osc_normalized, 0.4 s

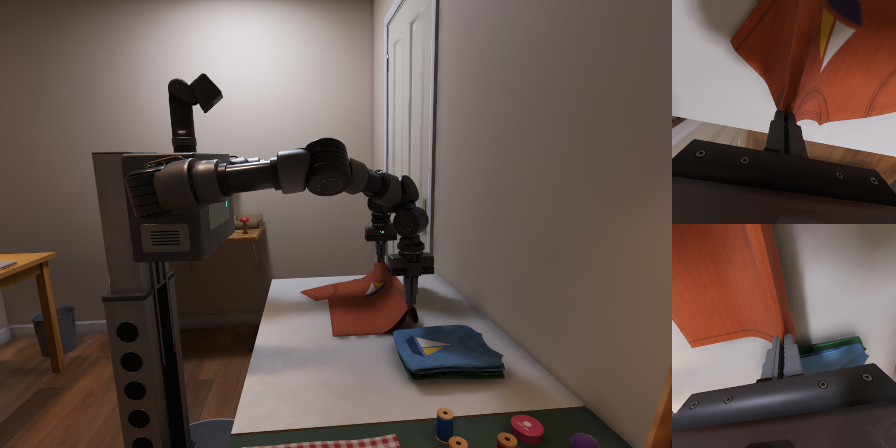R 660 -167 90, 0 -1 -100, 100 4 0, 4. L 644 227 89, 0 0 -100, -100 -4 0, 4. Base. Camera 435 -1091 468, 3 98 -18, 100 -4 -2

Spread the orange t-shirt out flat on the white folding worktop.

[0.001, 0.000, 0.007, 0.000, 0.000, 0.000, 0.90, 0.003, 0.001, 0.007, 0.000, 0.000, 0.000, 1.00, 0.000, 0.000, 0.000]
